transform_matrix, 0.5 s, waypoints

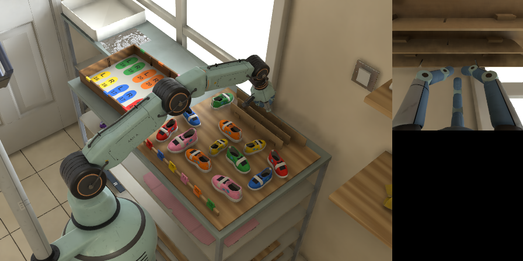R -101 -782 903, 0 -37 -93, 86 -47 19, 18, tips 0 -17 147, 15 8 146, -15 8 146. Base. Camera -960 319 2144, 53 -45 -71, -64 -77 1
matrix: 0.505 0.863 0.004 -0.101 0.803 -0.468 -0.369 -0.782 -0.316 0.190 -0.929 0.903; gripper: 0.018; thumb: 0.000 -0.017 0.147; index: 0.015 0.008 0.146; middle: -0.015 0.008 0.146
base: 0.000 0.000 0.000

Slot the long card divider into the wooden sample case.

matrix: 0.506 0.863 0.005 -0.108 0.803 -0.468 -0.369 -0.781 -0.316 0.190 -0.929 0.870; index: 0.015 0.009 0.146; middle: -0.015 0.009 0.146
